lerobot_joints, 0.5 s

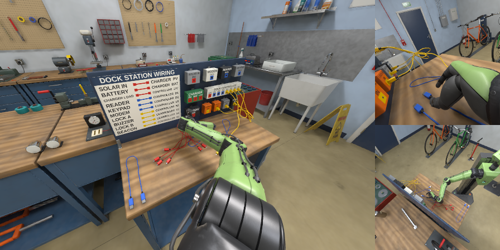R joints 6 63 78 -112 165, 306 -732 59, 9 -81 -58, -99 -15 5, 17, tips 15 24 124, 15 69 126, 6 44 74, -10 41 66. Torso joints 655. Base. Head -60 36. Camera 95 -76 546, 41 -70 -58, -86 -50 0
{"j1.pos": 5.6, "j2.pos": 63.0, "j3.pos": 78.3, "j4.pos": -112.2, "j5.pos": 165.3, "grip.pos": 18, "thumb_x.pos": 15.0, "thumb_y.pos": 24.2, "thumb_z.pos": 124.3, "index_x.pos": 15.0, "index_y.pos": 69.2, "index_z.pos": 125.6, "middle_x.pos": 6.4, "middle_y.pos": 44.0, "middle_z.pos": 74.1, "ring_x.pos": -10.0, "ring_y.pos": 40.6, "ring_z.pos": 65.5, "t1.pos": 654.6, "forward.pos": 0.0, "left.pos": 0.0, "turn_left.pos": 0.0, "pan.pos": -59.8, "tilt.pos": 35.5}

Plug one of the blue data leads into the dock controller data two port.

{"j1.pos": 6.1, "j2.pos": 61.3, "j3.pos": 73.9, "j4.pos": -110.5, "j5.pos": 167.1, "grip.pos": 18, "thumb_x.pos": 15.2, "thumb_y.pos": 24.1, "thumb_z.pos": 124.3, "index_x.pos": 14.9, "index_y.pos": 69.1, "index_z.pos": 125.2, "middle_x.pos": 6.4, "middle_y.pos": 44.3, "middle_z.pos": 73.6, "ring_x.pos": -10.0, "ring_y.pos": 40.6, "ring_z.pos": 65.0, "t1.pos": 654.6, "forward.pos": 0.0, "left.pos": 0.0, "turn_left.pos": 0.0, "pan.pos": -59.8, "tilt.pos": 35.5}
